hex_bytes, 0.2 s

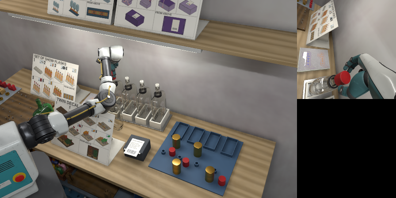R -302 1018 1460, 0 100 0, -46 0 89, 43, tips 15 18 124, 23 76 125, 6 76 126, -10 40 66, -21 39 59. Base. Camera 1328, -5 65 76, 100 8 0

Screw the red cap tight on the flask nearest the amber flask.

8028098008008008008CA800800800800800800800800800800800800800800800800800800
